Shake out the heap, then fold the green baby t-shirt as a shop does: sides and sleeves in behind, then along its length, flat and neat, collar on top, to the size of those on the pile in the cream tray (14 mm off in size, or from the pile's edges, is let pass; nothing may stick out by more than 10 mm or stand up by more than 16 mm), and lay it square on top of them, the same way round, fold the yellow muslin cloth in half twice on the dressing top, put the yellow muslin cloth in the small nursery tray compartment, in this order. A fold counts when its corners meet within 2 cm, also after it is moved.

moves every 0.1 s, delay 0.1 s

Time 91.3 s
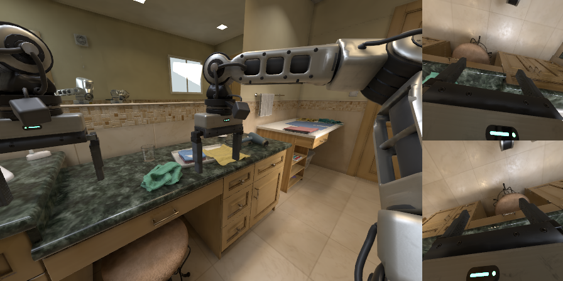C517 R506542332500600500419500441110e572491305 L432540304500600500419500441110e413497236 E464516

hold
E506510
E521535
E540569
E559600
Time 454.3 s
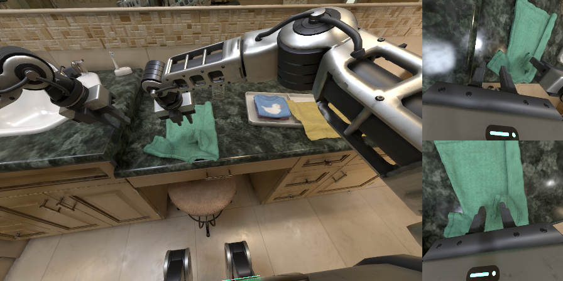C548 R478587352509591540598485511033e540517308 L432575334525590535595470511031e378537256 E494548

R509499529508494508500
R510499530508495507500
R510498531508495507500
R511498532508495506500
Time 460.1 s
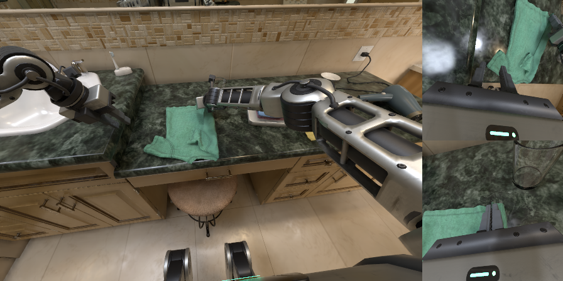C548 R492601401479562576596500527002e548541309 L432575334525590535595470511031e378537256 E494548

R494495498500503500500e493495500
R494499498500503500500e492498499
R493502498e492501498
R493505497500502500500e491503498
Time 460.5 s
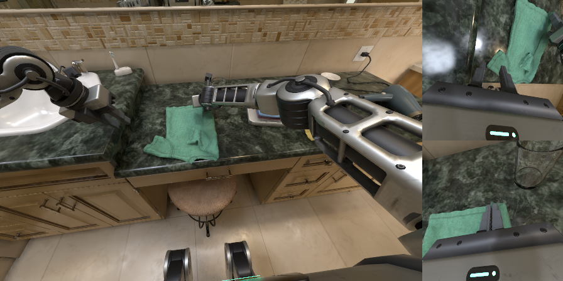C548 R489600400482562577597500523002e544540309 L432575334525590535595470511031e378537256 E494548

R494506498500502500500
R494505498
R496504498500501500500
R498502499
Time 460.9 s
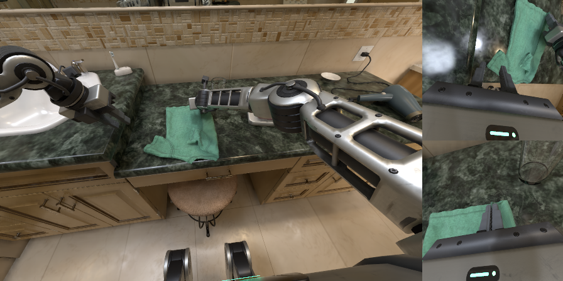C548 R487602400484561577598500521002e541541308 L432575334525590535595470511031e378537256 E494548

hold
hold
hold
R502500500
R504500501500500500510
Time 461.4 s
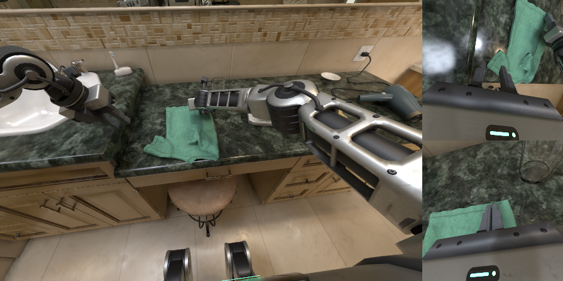C548 R487603399484562577598500521002e541541308 L432575334525590535595470511031e378537256 E494548

R503500501500500500507
R501500500500500500506
hold
R499498500500500500504
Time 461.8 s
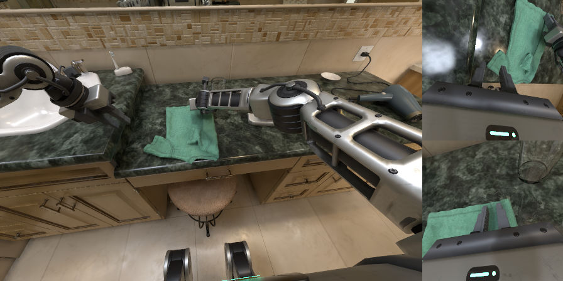C548 R488603400484562577598500521018e542541308 L432575334525590535595470511031e378537256 E494548

R497496500
R495494499
R494493498
R493493498
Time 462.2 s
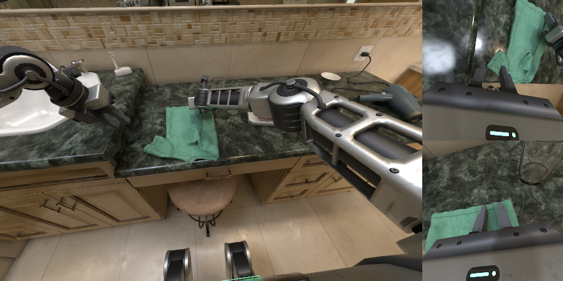C548 R486600399484561577598500521022e541540308 L432575334525590535595470511031e378537256 E494548

hold
R499499500500500500503
hold
R500500500
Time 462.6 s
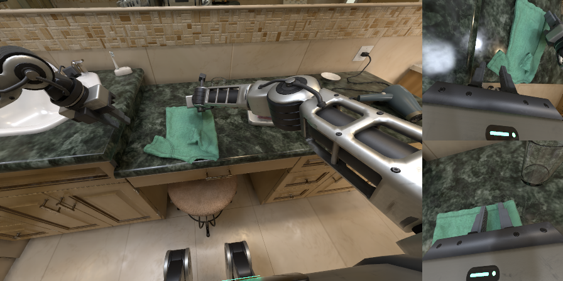C548 R485599399484561577598500521025e541540308 L432575334525590535595470511031e378537256 E494548

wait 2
R501494497498501499500 L505502501499496500500
R502487493497501499500 L510504502498491500500
R503482491496501499500 L515505502498489500500
R503482490495502499500 L516505502498488500500
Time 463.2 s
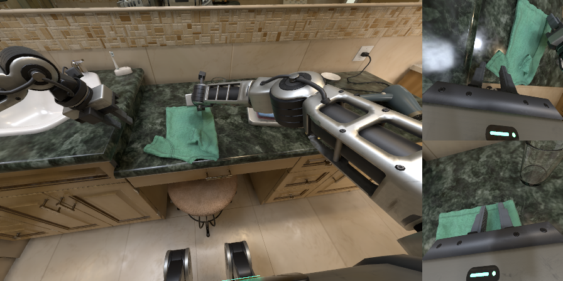C548 R485596397485564576598499520025e544535309 L434576335522591535594470519031e380538259 E494548

R503483489495502499500 L516505503498488499500
R504486488495502500500 L515505503498488498497
R505491488493502501500 L514505502497490498497
R504495488492502502500 L513504502497493497500
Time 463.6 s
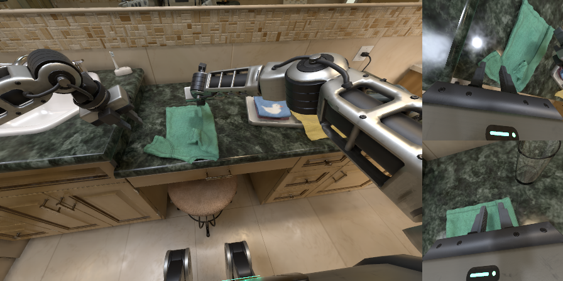C548 R487589392488569571599500517025e548529310 L441578336517592536588469536028e383540265 E494548

R504497488491502503500 L512504503496494497500
R504497487490502504500 L512504502495495497500
R506497487488502506500 L513503502494496496500
R506498486487503507500 L512503502493496496500
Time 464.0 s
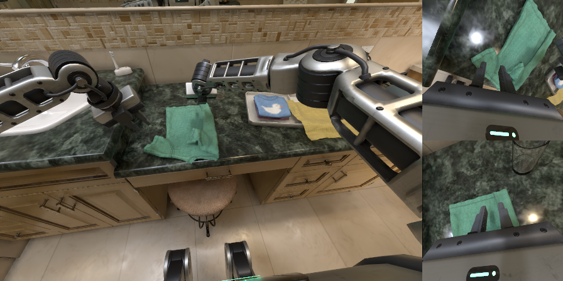C548 R488588387486578561599508514025e553527310 L447580337518593531583468545028e387541270 E494548

R507498486486503507500 L511503502492496496500
R506499486486504507500 L511503502492496496500
R507499486485504508500 L511503502491497496500
R507499485484505508500 L511503502491497496500
